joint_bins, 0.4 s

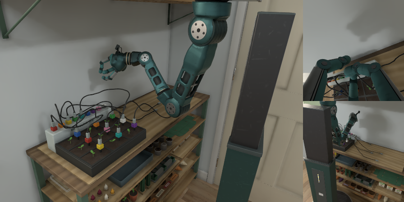R joints 18 11 125 45 -56 135, 591 -50 1156, 78 7 -62, -55 -40 -74, 17, tips 0 -16 153, -11 -6 132, -19 11 152. Torso joints 774. Base. Camera -101 779 1476, 41 -82 -41, -89 -46 3

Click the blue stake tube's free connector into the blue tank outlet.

142 142 120 99 105 70 29 128 128 128 128 128 128 128 128 128 128 128 128 128
